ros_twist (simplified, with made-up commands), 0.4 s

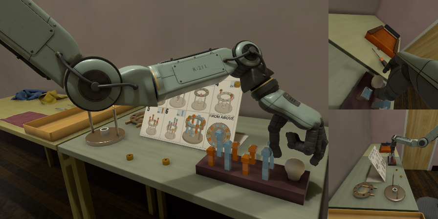R 697 -298 98, 0 0 -100, 28 -96 0, 38, tips 19 17 148, 19 95 150, 8 53 90, -13 48 80. Base. Camera 155 -530 397, 56 77 -29, 79 -61 -9

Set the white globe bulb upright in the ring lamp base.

twist: {linear: {x: 0.003, y: 0.002, z: -0.055}, angular: {x: 0.00, y: 0.00, z: 0.00}}
gripper: {position: 0.033}
thumb: {thumb_x: -0.001, thumb_y: 0.013, thumb_z: -0.001}
index: {index_x: 0.001, index_y: -0.010, index_z: -0.001}
middle: {middle_x: 0.000, middle_y: 0.000, middle_z: 0.000}
ring: {ring_x: 0.000, ring_y: 0.000, ring_z: 0.000}
cmd_vel: {linear: {x: 0.000, y: 0.000}, angular: {z: 0.000}}
